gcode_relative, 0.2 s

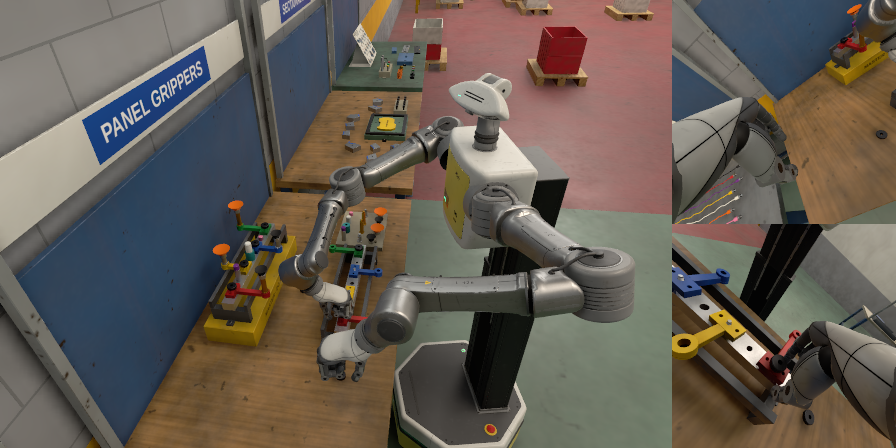R 500 185 111, 0 0 -100, -100 4 0, 24, tips 14 25 134, 16 84 136, 7 47 80, -11 44 71. L 502 552 333, 0 0 -100, -98 20 0, 26, tips 14 -21 134, 16 -80 136, 7 -47 80, -11 -44 71. Base. Camera 500 1126 1134, -1 -81 -58, -100 5 -5

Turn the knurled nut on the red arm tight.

T1 G91 G1 X16.3 Y1.8 Z-0.4 A0.0 B0.0 C0.0 S20.4
T1 M100 (index) -0.2 -2.7 -0.6
T2 G91 G1 X0.2 Y0.6 Z-0.3 A0.0 B0.0 C0.0 S26.3
